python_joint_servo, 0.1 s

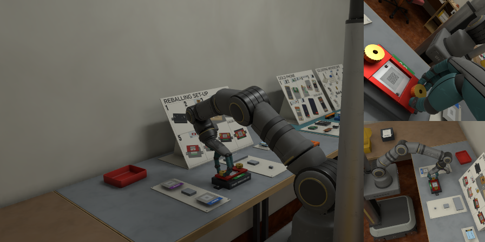R joints -1 46 -23 67 6 106 163, 450 -114 51, 0 0 -100, -100 6 0, 23, tips 14 20 105, 18 56 105, 3 55 105. Torso joints 390. Base. Camera -260 732 487, 71 -67 -23, -69 -72 -5
arm.servo_j([-0.022, 0.796, -0.395, 1.169, 0.109, 1.847, 2.847])
arm.gripper.move(0.023)
arm.move_thumb(0.014, 0.020, 0.105)
arm.move_index(0.018, 0.056, 0.105)
arm.move_middle(0.003, 0.055, 0.105)
torso.move(0.390)
base.move(0.000, 0.000, 0.000)

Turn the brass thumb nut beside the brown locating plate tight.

arm.servo_j([-0.140, 0.656, -0.359, 1.364, -0.195, 1.652, 2.452])
arm.gripper.move(0.033)
arm.move_thumb(0.013, 0.016, 0.105)
arm.move_index(0.018, 0.061, 0.105)
arm.move_middle(0.003, 0.061, 0.104)
